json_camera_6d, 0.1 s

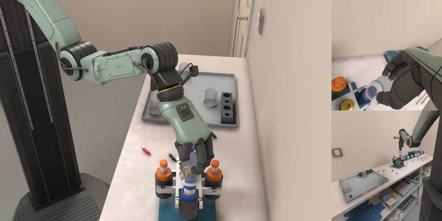R 64 120 905, -1 81 59, 53 50 -68, 43, tips 20 25 149, 30 86 150, 7 87 150, -13 52 67. Base. Camera 883, 0 -81 -58
{"arm": {"position": [0.064, 0.120, 0.905], "rotation": [0.847, -0.308, 0.433, 0.531, 0.504, -0.681], "gripper": 0.043, "thumb": [0.020, 0.025, 0.149], "index": [0.030, 0.086, 0.150], "middle": [0.007, 0.087, 0.150], "ring": [-0.013, 0.052, 0.067]}, "base": [0.000, 0.000, 0.000]}

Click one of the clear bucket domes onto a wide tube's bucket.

{"arm": {"position": [0.065, 0.123, 0.909], "rotation": [0.850, -0.308, 0.426, 0.526, 0.497, -0.690], "gripper": 0.027, "thumb": [0.025, 0.069, 0.132], "index": [0.028, 0.063, 0.143], "middle": [0.007, 0.064, 0.142], "ring": [-0.013, 0.052, 0.067]}, "base": [0.000, 0.000, 0.000]}
